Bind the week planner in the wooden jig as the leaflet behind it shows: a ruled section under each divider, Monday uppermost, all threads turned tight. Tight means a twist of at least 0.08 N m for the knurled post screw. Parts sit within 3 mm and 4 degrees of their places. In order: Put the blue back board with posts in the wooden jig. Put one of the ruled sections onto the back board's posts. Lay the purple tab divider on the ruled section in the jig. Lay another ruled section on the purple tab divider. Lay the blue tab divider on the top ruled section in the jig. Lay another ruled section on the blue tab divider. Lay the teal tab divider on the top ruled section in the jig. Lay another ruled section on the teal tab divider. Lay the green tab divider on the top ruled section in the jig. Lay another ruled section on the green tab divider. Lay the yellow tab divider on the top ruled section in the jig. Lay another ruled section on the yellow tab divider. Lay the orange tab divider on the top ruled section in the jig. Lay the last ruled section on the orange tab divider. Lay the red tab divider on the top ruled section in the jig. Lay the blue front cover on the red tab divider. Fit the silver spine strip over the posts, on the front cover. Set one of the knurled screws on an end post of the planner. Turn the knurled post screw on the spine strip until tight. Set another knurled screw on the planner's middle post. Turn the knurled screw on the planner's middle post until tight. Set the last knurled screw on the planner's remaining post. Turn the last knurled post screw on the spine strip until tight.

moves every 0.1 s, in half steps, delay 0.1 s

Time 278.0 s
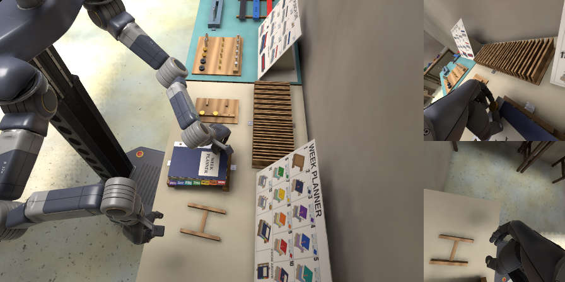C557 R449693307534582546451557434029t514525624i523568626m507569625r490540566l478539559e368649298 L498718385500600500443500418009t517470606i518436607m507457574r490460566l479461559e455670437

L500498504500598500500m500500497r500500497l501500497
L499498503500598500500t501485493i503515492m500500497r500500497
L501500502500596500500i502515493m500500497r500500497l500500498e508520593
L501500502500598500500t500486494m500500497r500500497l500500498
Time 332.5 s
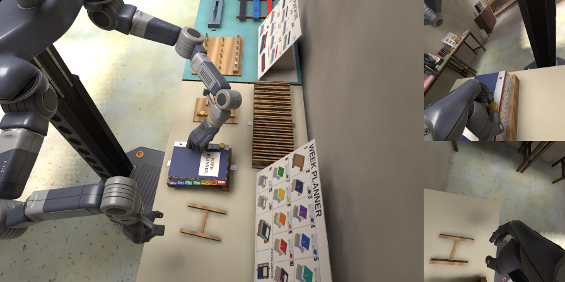C557 R449693307534582546451557434029t514525624i523568626m507569625r490540566l478539559e368649298 L479718387500600501581500559013t518473607i517433608m507457574r490460566l479461559e470661466

L499498503498396501500e473532589
L497498503500400500500e467532572
L497500503500404500500e459544550
L497500503497406499500
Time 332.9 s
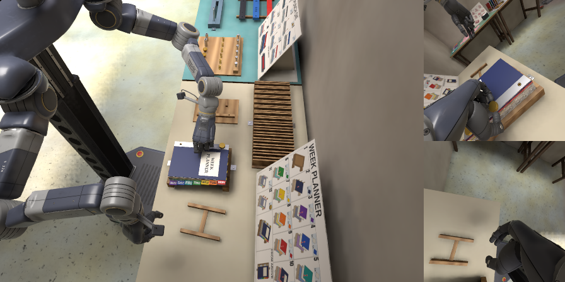C557 R449693307534582546451557434029t514525624i523568626m507569625r490540566l478539559e368649298 L479718388500600501517499599013t518473607i517433608m507457574r490460566l479461559e465668485

L499498503499406498500
L498498501500406500500
L499498503500404500500
L499500503500398500500
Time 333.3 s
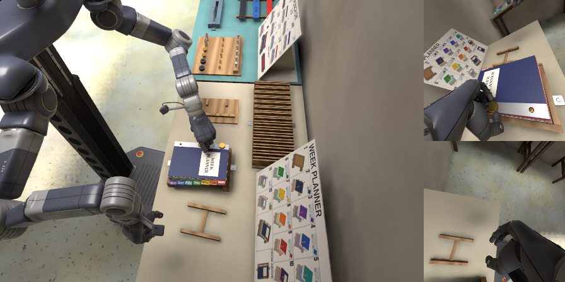C557 R449693307534582546451557434029t514525624i523568626m507569625r490540566l478539559e368649298 L479718388499600500449500586013t518473607i517433608m507457574r490460566l479461559e456678488

L497500503502396499500t500495500i500505500
L497502503502394499500e489520415
L497502503502410499500i501505500
L497502503502450499500t500501499i500502499
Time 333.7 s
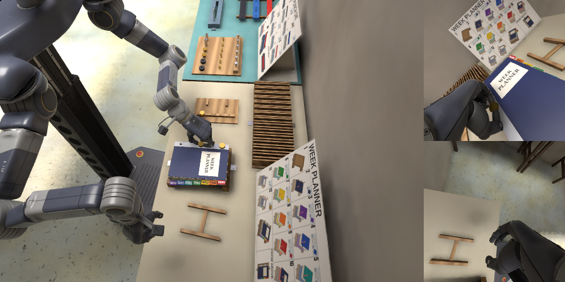C557 R449693307534582546451557434029t514525624i523568626m507569625r490540566l478539559e368649298 L478718388500600499404500527009t517470607i517436609m507457574r490460566l479461559e450686474

L498502505503500501500t501495497i501507496m500500498r500500498l500500499
L498502505503554501500t501489494i502512493m500500497r500500497l501500497e504496547
L498500505502592499500t502486493i503514492m500500497
L497500503502604499500t501487494i503514493m500500497r500500497l501499497e516476578
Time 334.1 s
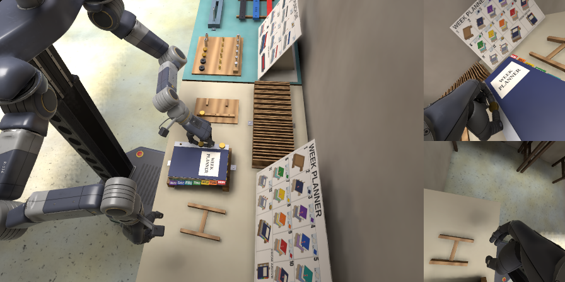C557 R449693307534582546451557434029t514525624i523568626m507569625r490540566l478539559e368649298 L479718388499600500408499540008t518470606i518437608m507457572r490460564l479461558e450686473

L499500503500604500500t501486494i503515493m500500497r500500497
L498500501500602500500t500487494m500500497r500500497l500500498
L496502502500598500500i501514493m500500497r500500497l500500498
L497502503500596500500t500488494m500500497l500500498
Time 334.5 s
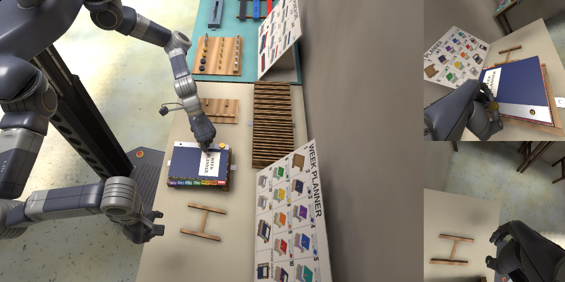C557 R449693307534582546451557434029t514525624i523568626m507569625r490540566l478539559e368649298 L479718388500600501462499592008t518469606i519437608m507457568r490460560l479460555e455679487

L499502503500594500500t501489495i502513494m500500497r500499497l500499498
L499502503500594500500t501490495m500500497l500499498
L499502503499598503500i502512495
L498502501501604502500t500490496i502511495m500499498r499499499l500499499
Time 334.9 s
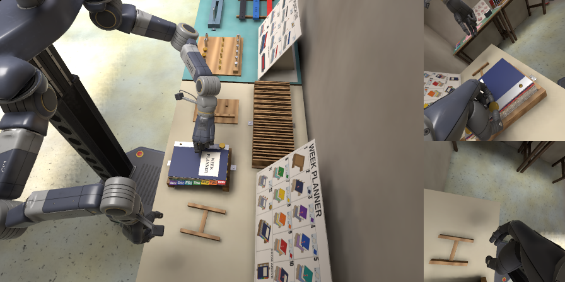C557 R449693307534582546451557434029t514525624i523568626m507569625r490540566l478539559e368649298 L479718387500600501530499595008t518470606i518437608m507457565r491459557l479459552e464669485

L498502501500606500500l500499499
L496502502498606501500m500499499r499499499e526456393
L496502502501606502500r500499499
L496502502500608500500
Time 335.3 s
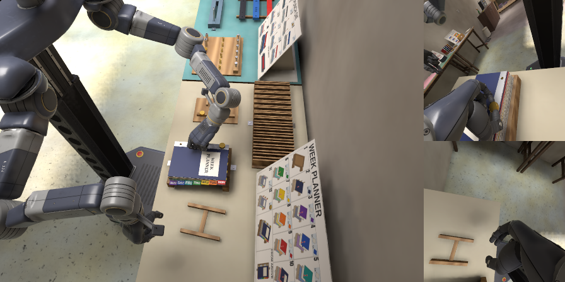C557 R449693307534582546451557434029t514525624i523568626m507569625r490540566l478539559e368649298 L479718387500600500589500546008t518470606i518437608m507455563r490458556l478458551e470662467

L496502502500608500500
L496500502500606500500e476456381
L495500503500604500500t500492496i502510495r500499500
L496500502501576502500t500496498i501505498
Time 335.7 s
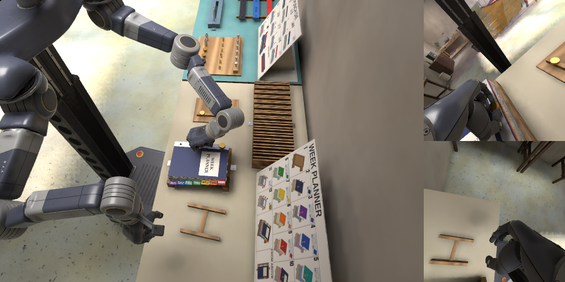C557 R449693307534582546451557434029t514525624i523568626m507569625r490540566l478539559e368649298 L478718387500600499595500470008t518470606i518437608m507455563r490458556l478458551e468652443

L496500502503534501500t500501500i500499500r500501500
L496500502502478499500t500502500i500498500r500501500
L496500502500428500500t499504501i499497500
L499500503498402501500i499497500e530528590
